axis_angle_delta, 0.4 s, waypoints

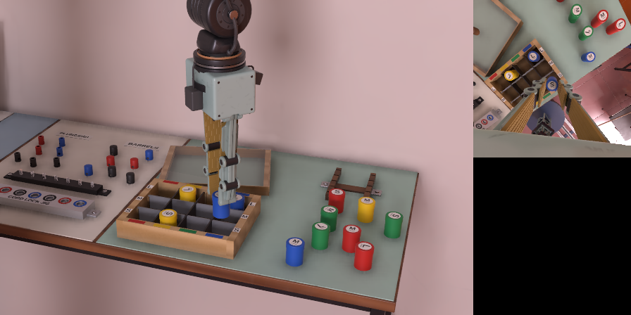R 510 352 126, 2 2 -100, 57 -82 0, 33. Base. Camera 677 -787 740, -11 89 -43, 99 13 2

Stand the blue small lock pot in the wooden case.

position: -0.2 -0.3 -1.1; rotation: -0.61 0.77 0.16 1.4; gripper: 3.1
base: 0.0 0.0 0.0
